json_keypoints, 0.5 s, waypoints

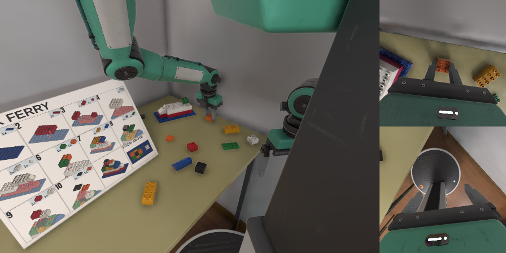R 124 -103 108, 0 0 -100, 0 -100 0, 110. L 559 -5 21, 13 -15 -98, -76 -65 -1, 31. Base. Camera -204 190 491, 82 -11 -56, -12 -99 1
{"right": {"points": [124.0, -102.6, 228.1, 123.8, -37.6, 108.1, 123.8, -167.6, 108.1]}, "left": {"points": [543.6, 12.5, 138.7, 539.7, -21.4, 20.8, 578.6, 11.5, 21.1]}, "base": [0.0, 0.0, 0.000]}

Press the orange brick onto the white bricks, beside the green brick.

{"right": {"points": [124.0, -102.5, 228.1, 123.9, -37.5, 108.1, 123.9, -167.5, 108.1]}, "left": {"points": [543.4, 12.8, 175.0, 547.4, -15.8, 57.2, 572.8, 9.0, 57.4]}, "base": [-0.1, 0.0, 0.000]}
